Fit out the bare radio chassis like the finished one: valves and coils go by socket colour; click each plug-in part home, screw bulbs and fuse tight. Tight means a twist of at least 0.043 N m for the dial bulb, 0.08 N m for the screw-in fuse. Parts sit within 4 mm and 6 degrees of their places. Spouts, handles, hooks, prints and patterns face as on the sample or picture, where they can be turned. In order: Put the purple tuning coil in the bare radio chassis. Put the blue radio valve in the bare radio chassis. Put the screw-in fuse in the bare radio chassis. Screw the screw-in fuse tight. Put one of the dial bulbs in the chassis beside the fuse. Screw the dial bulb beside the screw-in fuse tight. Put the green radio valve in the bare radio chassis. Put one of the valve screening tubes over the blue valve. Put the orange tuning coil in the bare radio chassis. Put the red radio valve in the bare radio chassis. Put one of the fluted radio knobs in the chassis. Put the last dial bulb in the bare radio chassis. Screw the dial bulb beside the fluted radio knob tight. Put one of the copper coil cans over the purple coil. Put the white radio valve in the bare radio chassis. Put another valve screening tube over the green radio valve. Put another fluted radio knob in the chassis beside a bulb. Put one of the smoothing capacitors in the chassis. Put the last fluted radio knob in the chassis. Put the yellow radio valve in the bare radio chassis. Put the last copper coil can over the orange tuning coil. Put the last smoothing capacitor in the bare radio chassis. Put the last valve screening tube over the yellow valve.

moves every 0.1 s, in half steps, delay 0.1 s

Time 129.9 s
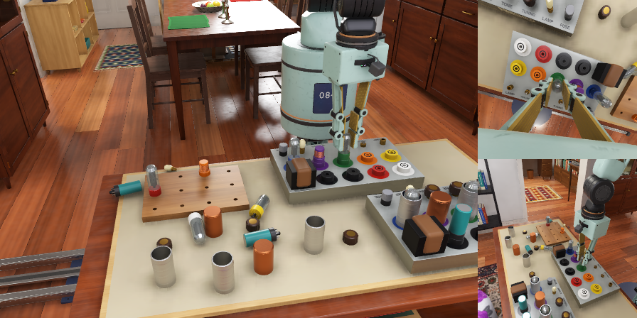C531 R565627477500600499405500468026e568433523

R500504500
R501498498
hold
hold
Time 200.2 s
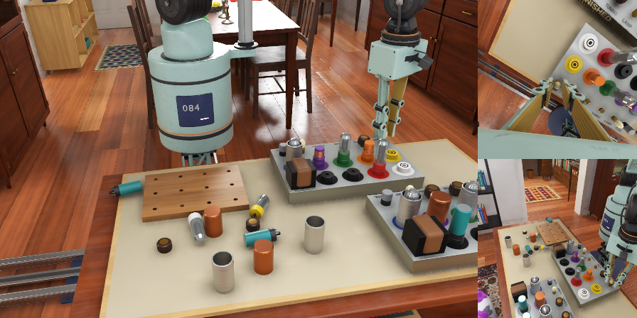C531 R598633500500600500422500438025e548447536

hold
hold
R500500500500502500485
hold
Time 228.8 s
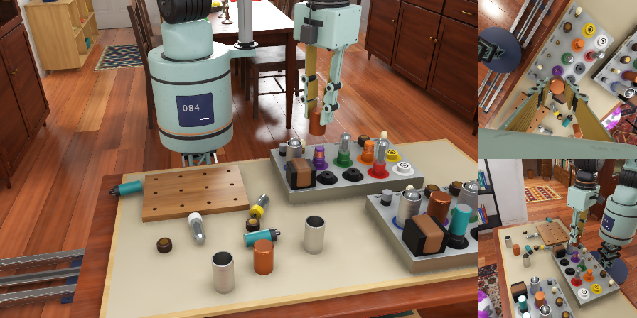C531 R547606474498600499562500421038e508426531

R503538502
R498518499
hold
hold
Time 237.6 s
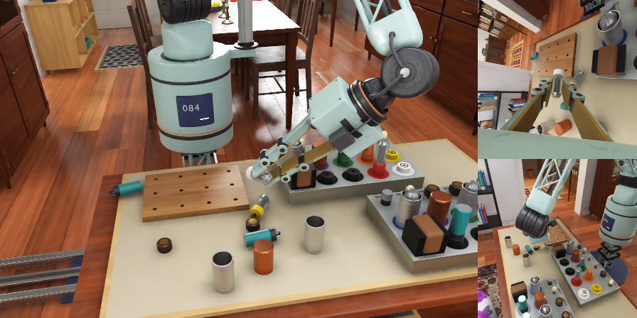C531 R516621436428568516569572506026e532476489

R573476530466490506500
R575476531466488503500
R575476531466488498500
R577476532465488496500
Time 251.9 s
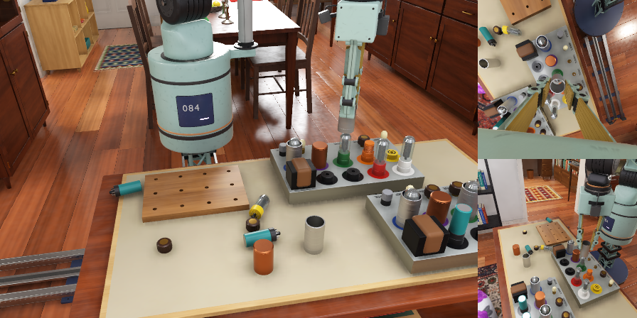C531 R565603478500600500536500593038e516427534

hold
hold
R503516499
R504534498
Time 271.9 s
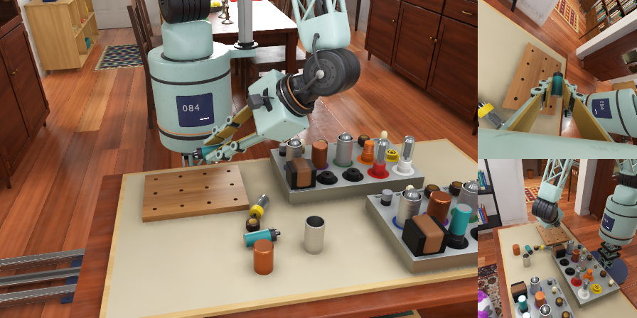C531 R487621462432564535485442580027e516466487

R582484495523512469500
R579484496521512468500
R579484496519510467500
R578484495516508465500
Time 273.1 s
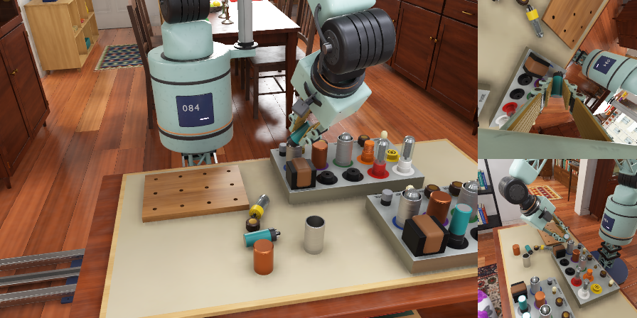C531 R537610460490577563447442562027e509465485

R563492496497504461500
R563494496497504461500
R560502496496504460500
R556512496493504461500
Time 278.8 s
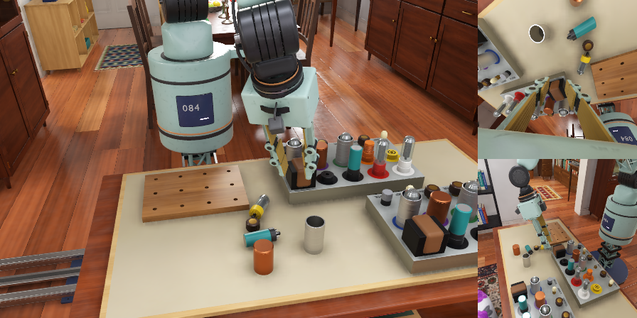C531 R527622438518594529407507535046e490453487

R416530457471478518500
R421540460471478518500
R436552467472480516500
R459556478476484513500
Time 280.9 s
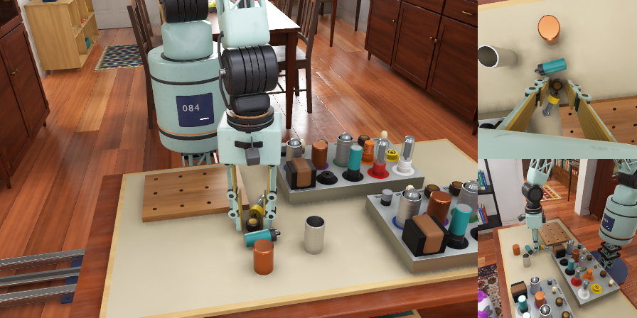C531 R505647427500600500401500511046e489459482

hold
hold
hold
hold
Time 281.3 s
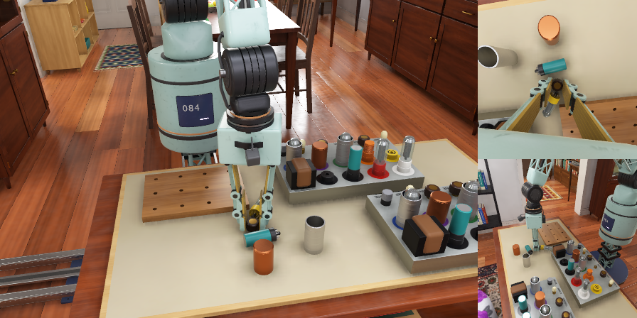C531 R505647427500600500401500512029e489459482

hold
hold
R500478500
R500452500
R500424500
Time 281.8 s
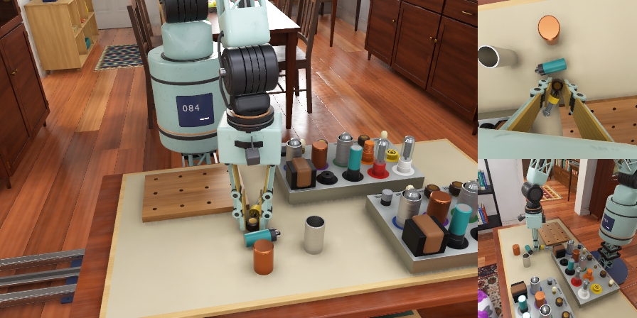C531 R505646427500600500401500512029e489458483

R502410501502502501500
R508402510
R520404521502502501500
R538420541
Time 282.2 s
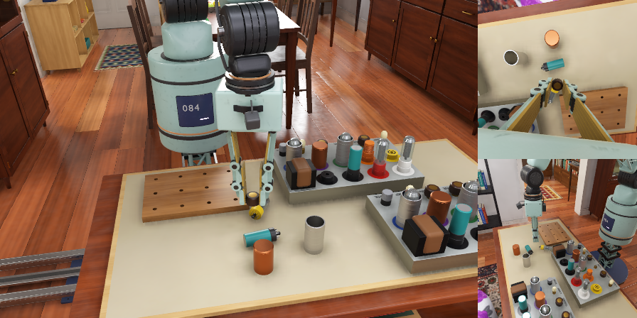C531 R506627427500600499401500512029e487446494

R556440559502502501500
R566464569
R572482575503502499500
R572494578
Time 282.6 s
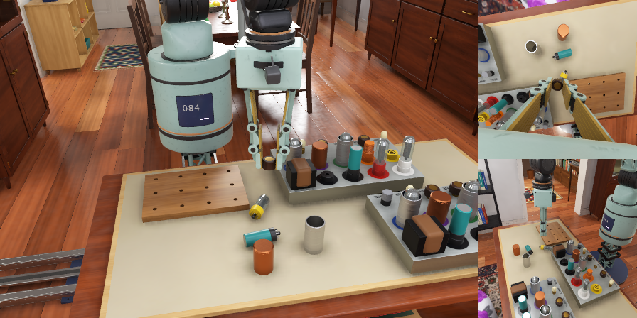C531 R517613439499600498401499514029e491435508

R574498579504502498500
R573500581
R573502581504502498500
R574500579
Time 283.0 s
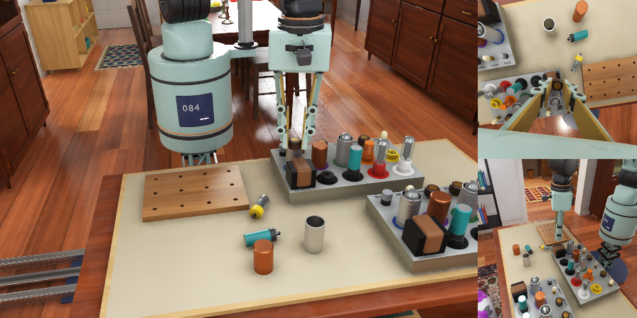C531 R532612456499600498401499515029e501431518

R574500579504502498500
R573500581
R572502578504502498500
R572506578504502498500
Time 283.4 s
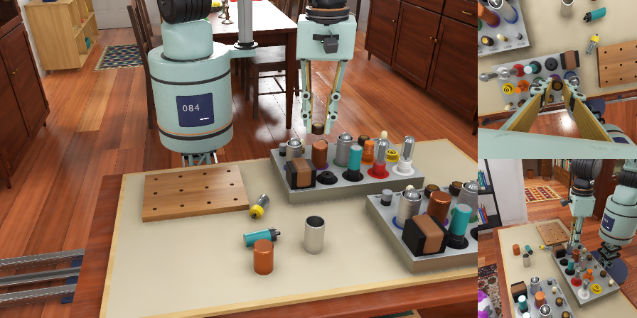C531 R548611473499600498401499517029e510428528

R572516578504502498500
R566534572504502498500
R557554560
R539566540504502498500
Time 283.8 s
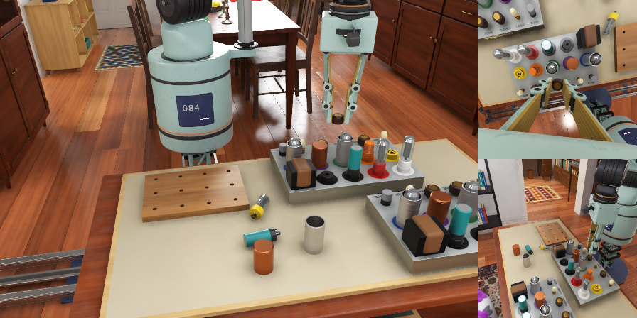C531 R563615490499600499402499519029e521429535

R519566523
R507554509
R501536503
R499516502
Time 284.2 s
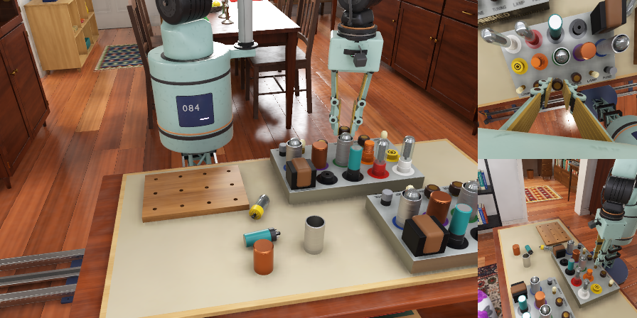C531 R569628496499600500402499519029e532437532

hold
hold
hold
hold
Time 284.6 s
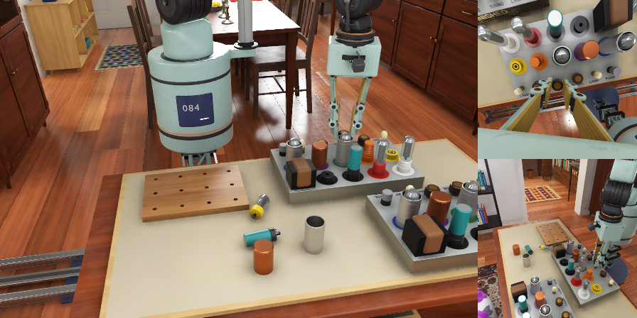C531 R569630496500600500402500519029e532438530

R500510500
R500518500501500498500
R500520500
R500514500
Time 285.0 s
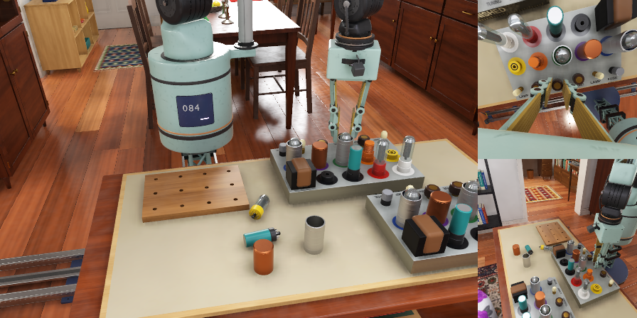C531 R569633496500600501402500519029e533440529

R500508500
hold
hold
hold
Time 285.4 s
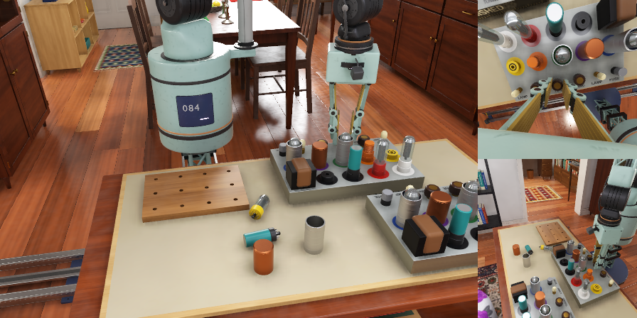C531 R569634496500600501402500519029e534441528

R500512500
R500524500
R500530500
R502532501
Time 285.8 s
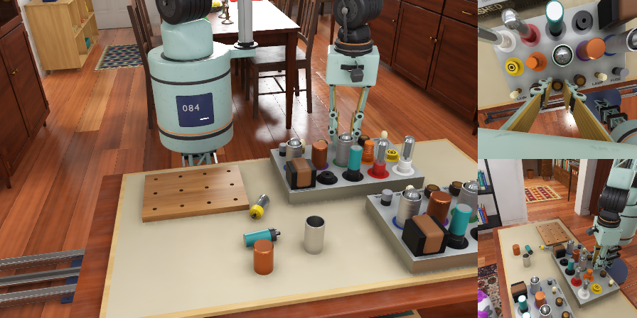C531 R569635496500600501402500519029e535442527

R502534501
hold
R500526500500500500500
hold
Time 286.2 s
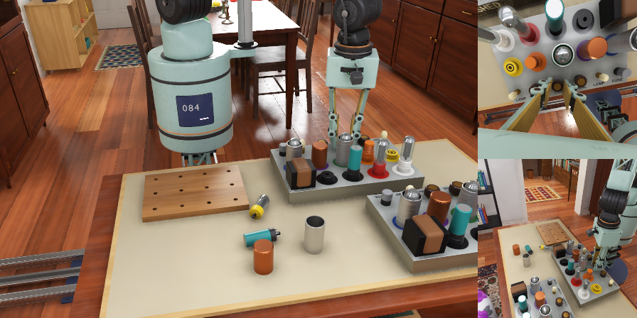C531 R569637496500600500402500519029e536443526

hold
R500508500
R501498498
R501496498
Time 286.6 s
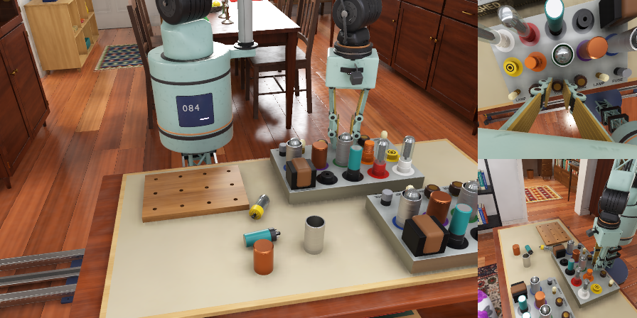C531 R569637496500600500402500519028e536443527

hold
hold
R501494498500500500512
hold
hold
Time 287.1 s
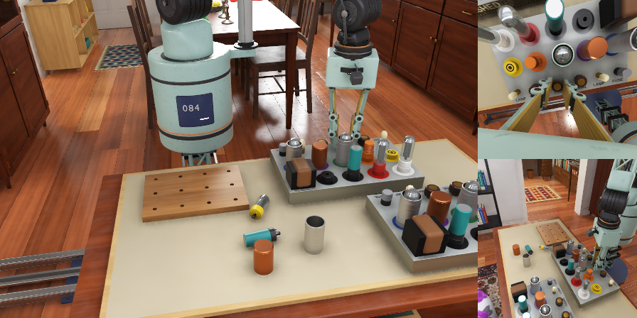C531 R569637496500600500402500519029e536443526

hold
R500490500
R499468502
R493440496496502500495
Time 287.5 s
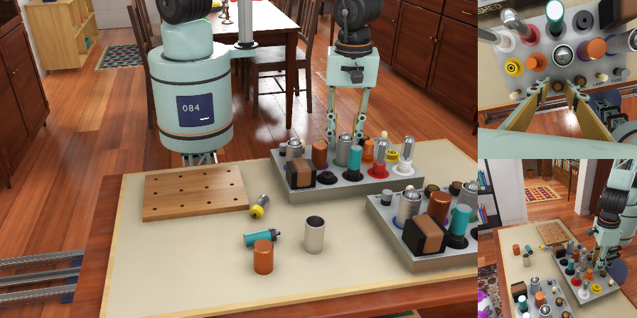C531 R569636496500600500402500519040e535442527

R483422485491504504500
R466418471488506504500
R448432455487506506500
R431454440487506506500
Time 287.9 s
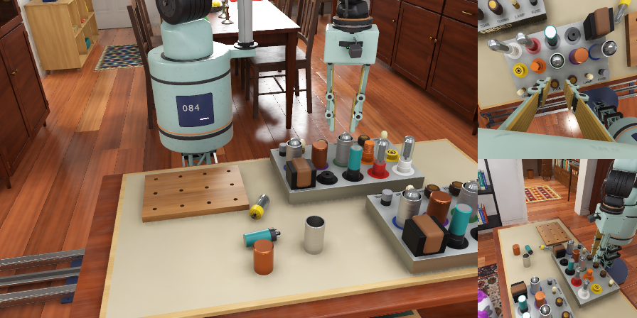C531 R565620492499600494402501522035e525431536

R424474432487506506500
R419486429486508508500
R417492428484508507500
R419494429483506509500
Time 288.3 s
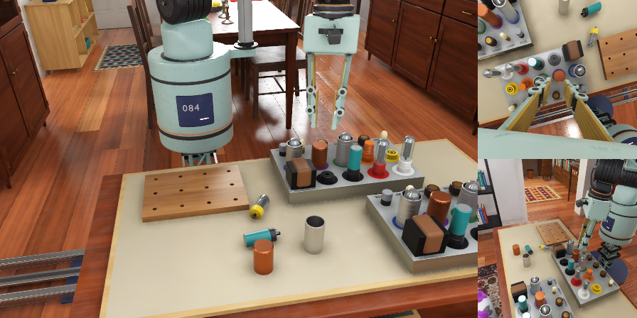C531 R549613478496599486404500527035e514426535

R417496428483506509500
R419496429483506509500
R417498428483506509500
R421506430484506507500
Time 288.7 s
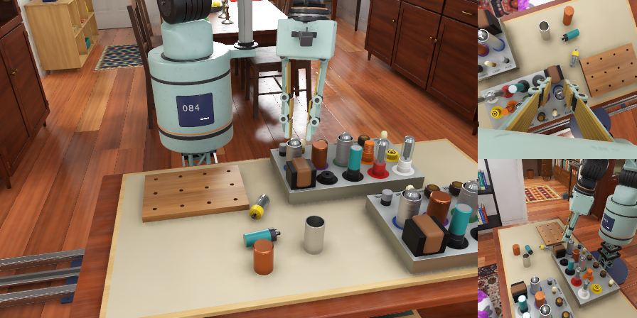C531 R532612463492597476405500531035e506426529

R428518434484506507500
R438528444486506508500
R456540460486506508500
R470550473487506506500
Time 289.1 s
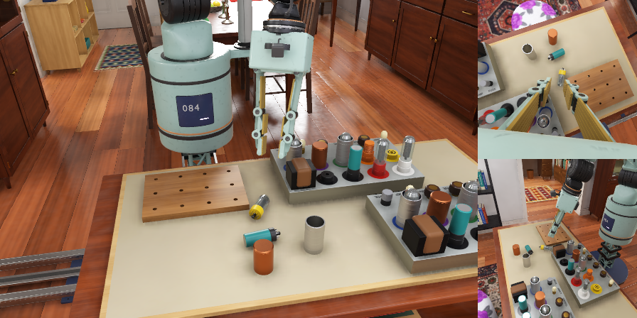C531 R516615448488594468406500535035e501429521

R480554479490504506500
R485560486490504506500
R492568493488504504500
R501558498
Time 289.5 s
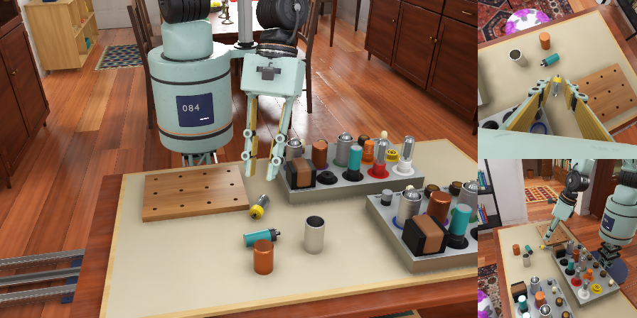C531 R510627444484591462407500538035e505438510

R502538501
R499518502497500501500
hold
hold
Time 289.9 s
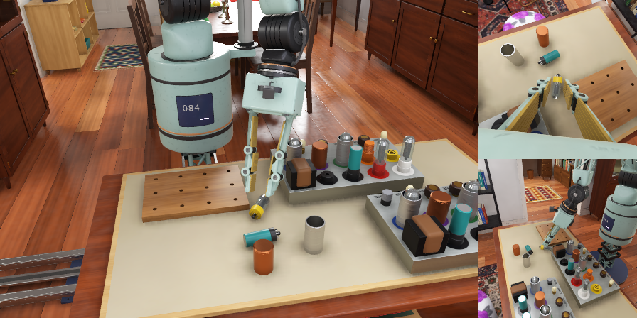C531 R510635443483589458408500539035e511445504

hold
hold
R502516501
R502530501502502501500
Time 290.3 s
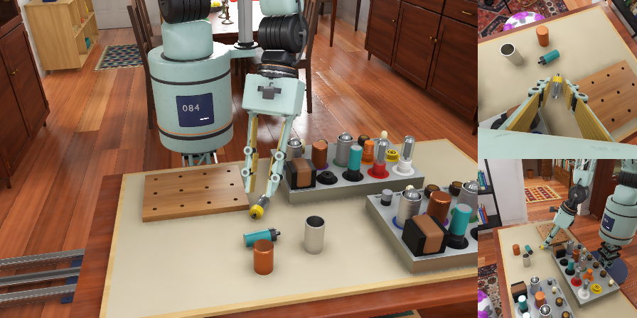C531 R510636443483589458408501539036e511446504

R505532499
R508524498
R508522498
R507522497
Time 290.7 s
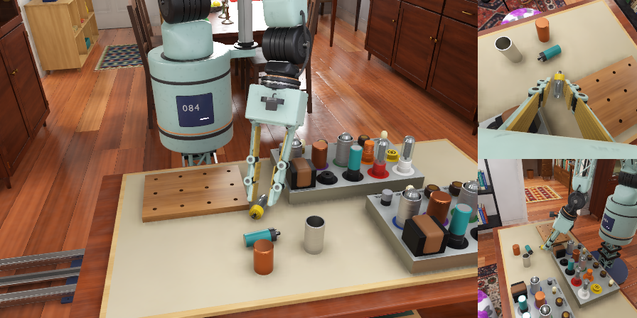C531 R512642443482589459408500540036e514451500

R503518499
R500518500
R500510500
hold
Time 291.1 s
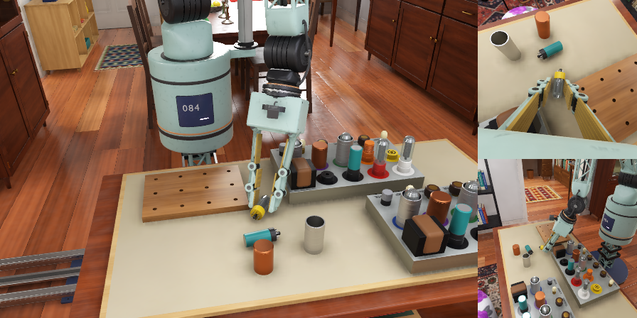C531 R512646443482589459408500540035e516455497

hold
R500500500500500500482
hold
hold
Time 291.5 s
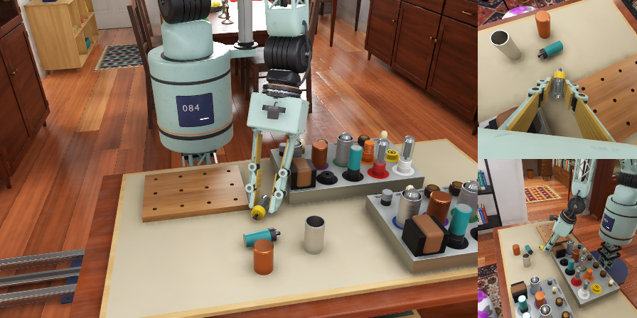C531 R512647443482589459408500540035e516455497

hold
hold
hold
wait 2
R500488500497504498500
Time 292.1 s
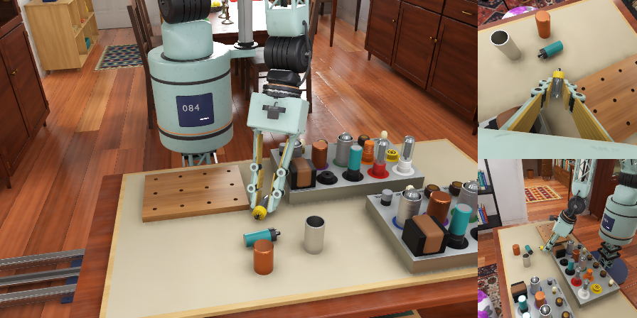C531 R512647443482589459408500540026e517455497

R500476500492512498500
R500466500487520495500
R500464500484526492500
R500462500481528493500
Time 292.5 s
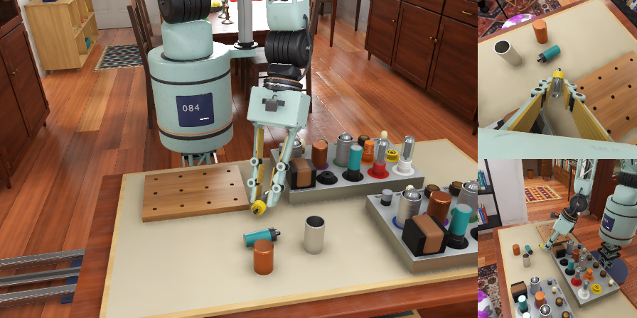C531 R512642443481587455412505547026e517452500

R500460500481530493500
R498460499481530493500
R500460500480530490500
R502460501480530490500
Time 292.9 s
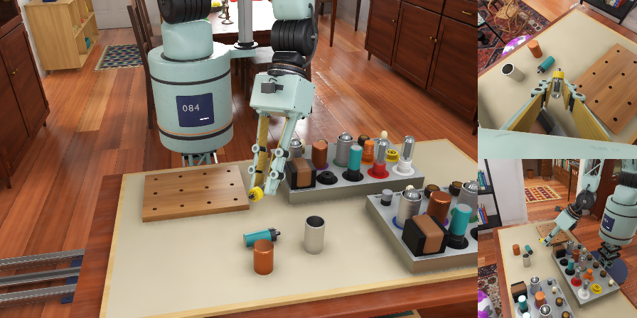C531 R512633443476582448425518564026e519448506

R502460501480530490500
R506460501478530489500
R510462503478530489500
R515464506480530490500
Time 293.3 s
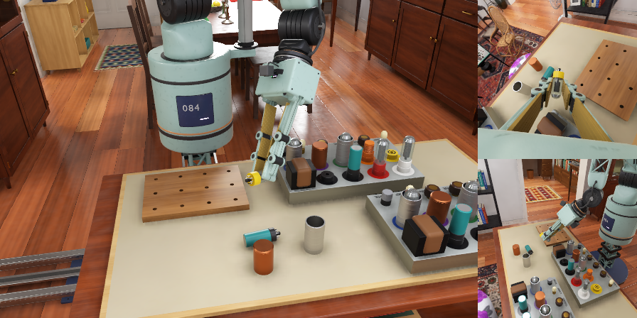C531 R513624443471576442444535575026e522444513

R519466507480528490500
R525470508479528488500
R526472511478528487500
R530478513479528488500
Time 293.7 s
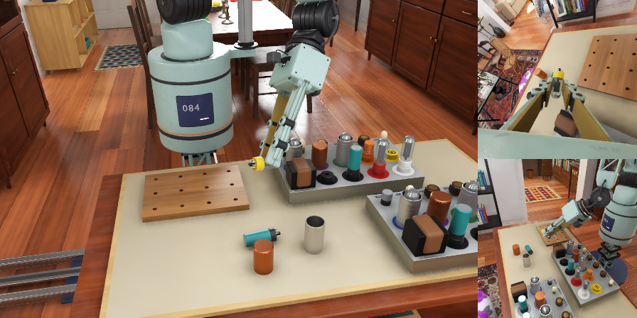C531 R517617445465571438465551578026e527443519

R533482515479528488500
R533484515479528488500
R536486514478526487500
R536490514478526487500
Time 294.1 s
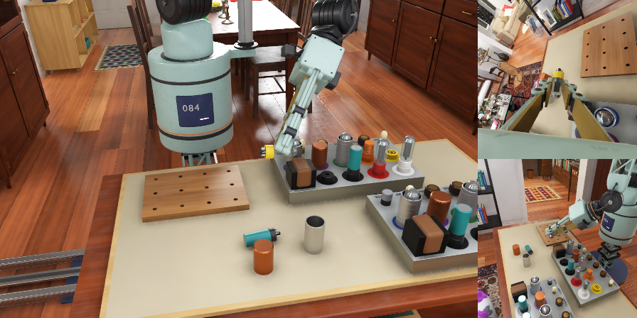C531 R524612448458565436489566574026e535444525

R537492515480526486500
R536496517480526486500
R537496515479526485500
R537498515478526487500
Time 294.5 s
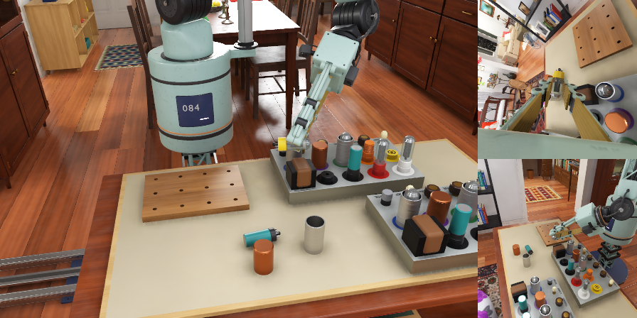C531 R532610452452559435511577563026e544447529

R537498515479526485500
R539498516479526485500
R536498517479526485500
R539498516478524487500
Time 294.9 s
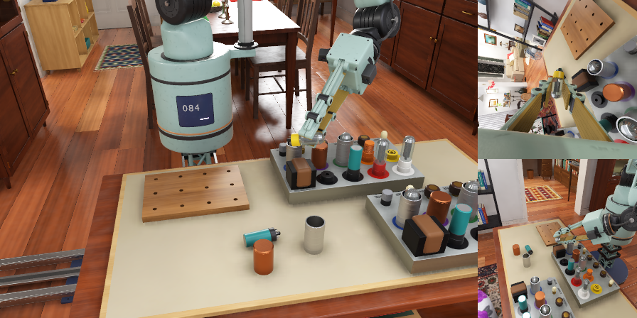C531 R540609455445555436532584545026e553452533

R539498516478524487500
R539498516479524485500
R535498516479524485500
R521500508486514492500
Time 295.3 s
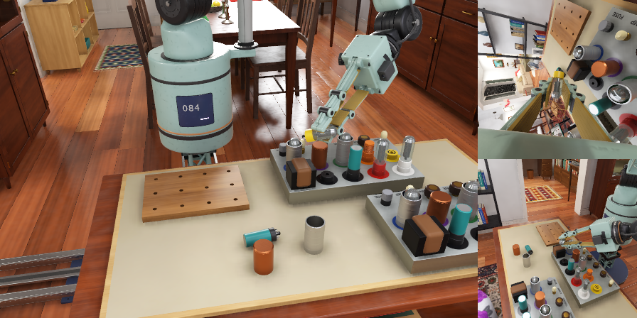C531 R549609459439551439548585523026e560457536

R508500502
hold
hold
R516498508491512492500
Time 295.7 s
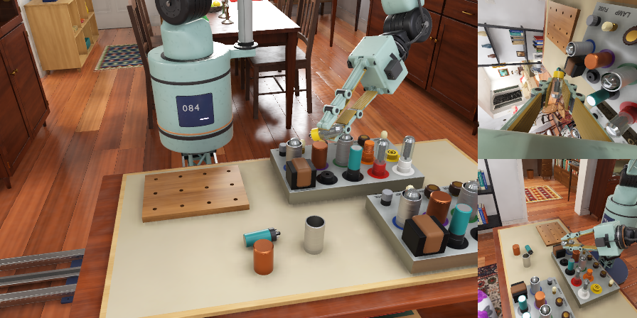C531 R552609460437549440552584514026e563460537

R533498515482522487500
R543498518478526487500
R541498517477526488500
R541498517477526488500
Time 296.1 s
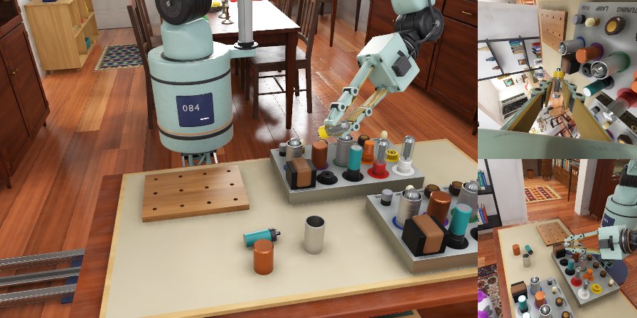C531 R558608463433548443560580498026e567463538

R541498517476524486500
R541498517476524486500
R543498518477526488500
R541500517477526488500
